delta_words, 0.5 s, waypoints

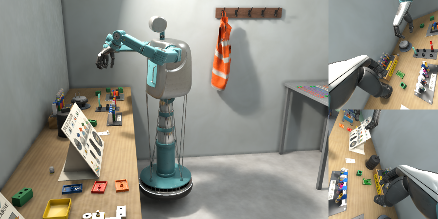R -449 411 2291, 1 100 -3, -62 -2 -79, 33, tips 15 23 125, 21 71 125, 4 71 125. L -366 355 2029, 0 100 0, 92 0 -38, 33, tips 15 -23 125, 21 -71 125, 4 -71 126. Base. Camera 1639, 0 31 95, 100 0 0

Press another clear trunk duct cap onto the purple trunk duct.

R left 2 down 129 near 1 tipright 1 open 1t500500500i500500500m500500500 L left 2 down 130 near 1 tipright 1 open 1t500500500i500500500m500500500 B500500500
